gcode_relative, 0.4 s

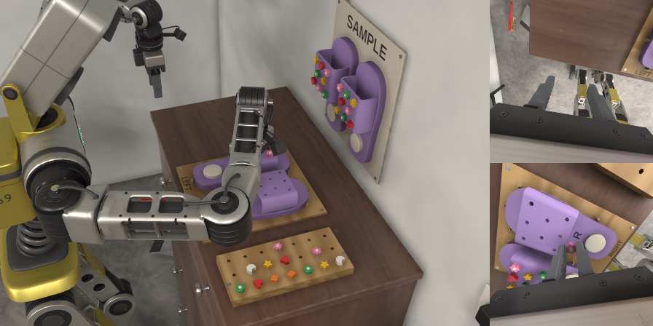R 460 -117 82, 0 -1 -100, -83 -55 1, 17. L 333 252 140, 0 0 -100, -6 -100 0, 56. Base. Camera 100 -985 920, 28 71 -65, 93 -37 0

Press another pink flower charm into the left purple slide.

T1 G91 G1 X22.5 Y89.9 Z8.3 A-0.2 B0.1 C-4.5 S0.0
